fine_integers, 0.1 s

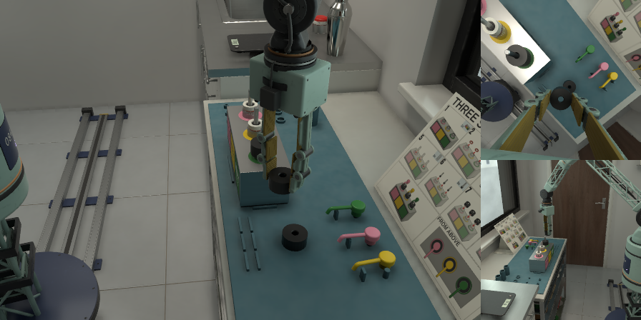R 714 -454 186, 0 -1 -100, 50 -87 1, 55. Base. Camera 413 -1088 716, 26 77 -58, 95 -31 0
71430,-45422,18643,30219,8010,12,5455,0,0,0

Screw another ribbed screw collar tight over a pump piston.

71893,-42107,20398,28835,12450,-62,4487,2,15,0
